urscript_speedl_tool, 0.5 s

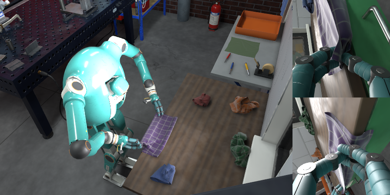R -94 1262 881, 88 47 5, -47 87 11, 0, tips 0 0 141, 12 2 144, -12 4 146. L 40 1287 1146, 31 42 -85, -15 91 40, 0, tips 0 8 143, 12 -7 146, -12 -8 145. Base. Camera 2078, -3 70 71, 100 4 0

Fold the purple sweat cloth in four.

speedl(in_tool([0.000, 0.027, 0.006, 0.10, -0.01, 0.00]), a=5) # right
rq_move(255) # right
set_thumb([0.000, 0.000, 0.000]) # right
set_index([0.000, 0.000, 0.000]) # right
set_middle([0.000, 0.000, 0.000]) # right
speedl(in_tool([0.000, 0.000, 0.000, 0.00, 0.00, 0.00]), a=5) # left
rq_move(255) # left
set_thumb([0.000, -0.002, -0.001]) # left
set_index([0.000, 0.003, 0.000]) # left
set_middle([0.000, 0.003, -0.002]) # left
set_base([0.000, 0.000, 0.000])
